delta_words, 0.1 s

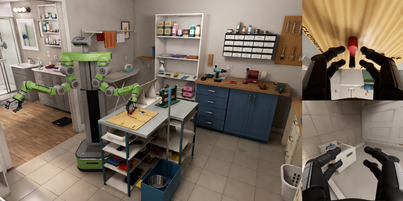R -1235 704 1628, -42 71 -57, -42 -71 -57, 53, tips 19 -34 146, 18 35 146, -18 35 146, -18 -34 146. L -215 840 1928, -25 87 -43, 87 0 -49, 35, tips 19 25 147, 18 -25 147, -18 -25 147, -18 25 146. Base. Camera 896, 0 35 94, 100 -1 0

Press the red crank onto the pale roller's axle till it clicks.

R up 1 tipaway 0 open 1t500500500i500500500m500500500r500500500 L down 11 tipaway 0 close 1t500500500i500500500m500500500r500500501 B500500500
